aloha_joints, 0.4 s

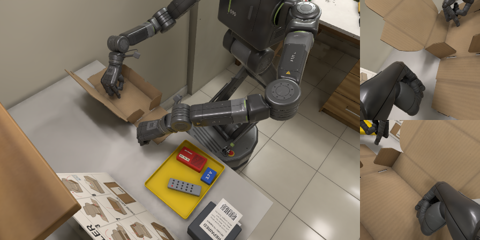R joints 43 22 -33 72 55 -58 -10, 605 -134 845, 2 21 -98, 85 50 13, 0, tips 21 44 80, 17 50 125, 6 43 74, -10 40 66, -22 39 60. L joints 78 37 -97 73 86 -28 -2, 613 148 864, 10 -9 -99, -77 62 -14, 0, tips 21 -44 81, 17 -48 124, 6 -43 74, -10 -40 66, -22 -39 60. Torso joints 319. Base. Camera 786 615 1664, -33 -48 -81, -83 56 1
[1.364, 0.645, -1.692, 1.282, 1.497, -0.487, -0.037, 0.00, 0.021, -0.044, 0.081, 0.017, -0.048, 0.124, 0.006, -0.043, 0.074, -0.010, -0.040, 0.066, -0.022, -0.039, 0.060, 0.758, 0.389, -0.568, 1.250, 0.956, -1.014, -0.180, 0.00, 0.021, 0.044, 0.080, 0.017, 0.050, 0.125, 0.006, 0.043, 0.074, -0.010, 0.040, 0.066, -0.022, 0.039, 0.060, 0.319, 0.000, 0.000, 0.000]

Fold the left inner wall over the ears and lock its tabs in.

[1.347, 0.658, -1.750, 1.330, 1.378, -0.421, 0.101, 0.00, 0.021, -0.044, 0.081, 0.017, -0.048, 0.125, 0.006, -0.043, 0.074, -0.010, -0.040, 0.066, -0.022, -0.039, 0.060, 0.751, 0.384, -0.575, 1.227, 0.954, -1.011, -0.190, 0.00, 0.021, 0.044, 0.081, 0.015, 0.058, 0.126, 0.007, 0.044, 0.074, -0.010, 0.040, 0.066, -0.022, 0.039, 0.060, 0.319, 0.000, 0.000, 0.000]
